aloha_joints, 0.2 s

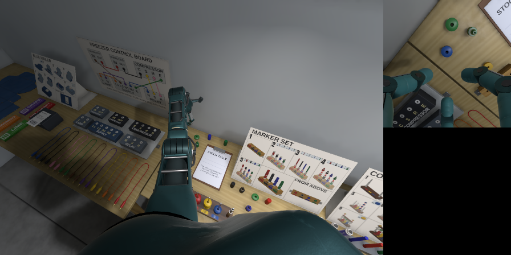R joints 32 50 47 -11 -58 -164, 593 -342 966, 0 0 -100, -69 72 0, 44, tips 0 -31 153, 26 15 153, -26 15 152. Torso joints 758. Base. Head -35 52. Camera 92 -43 1646, 50 -35 -79, -57 -82 0
[0.561, 0.875, 0.815, -0.184, -1.016, -2.854, 0.30, 0.000, -0.031, 0.153, 0.026, 0.015, 0.153, -0.026, 0.015, 0.152, 0.758, 0.000, 0.000, 0.000, -0.610, 0.907]

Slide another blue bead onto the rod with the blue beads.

[0.561, 0.875, 0.820, -0.183, -1.021, -2.855, 0.30, 0.000, -0.031, 0.153, 0.026, 0.016, 0.153, -0.026, 0.015, 0.152, 0.749, 0.000, 0.000, 0.000, -0.608, 0.907]
